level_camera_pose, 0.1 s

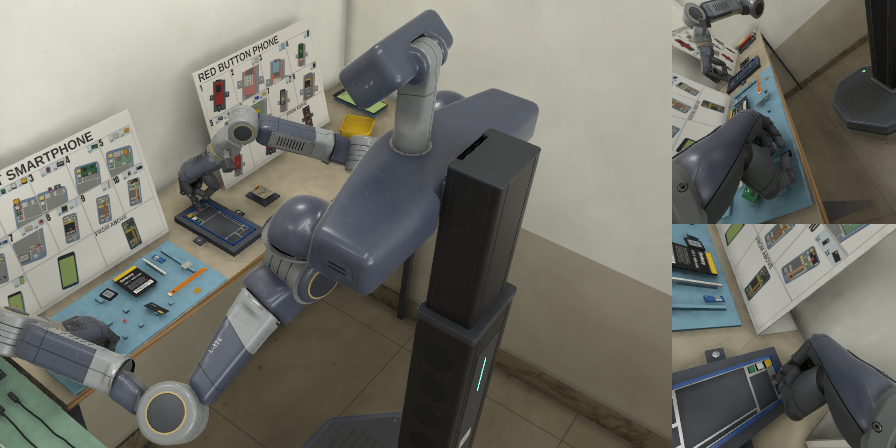R -287 1043 1307, 0 100 0, -100 0 -4, 0, tips 21 44 80, 17 48 125, 6 44 74, -10 40 66, -22 39 60. L -405 1067 844, 4 100 5, -56 6 -83, 4, tips 18 -33 106, 18 -60 108, 7 -44 74, -10 -40 66, -22 -39 60. Base. Camera 1078, 2 64 77, 100 -4 0
R428761577500600500400500496000t500500500i500500500m500500500r500500500l500500500 L399767461504600505444506417004t500500500i500500500m500500500r500500500l500500500 B500500500

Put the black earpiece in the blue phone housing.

R428762577500600500400500496000 L399768461503600505444506417004
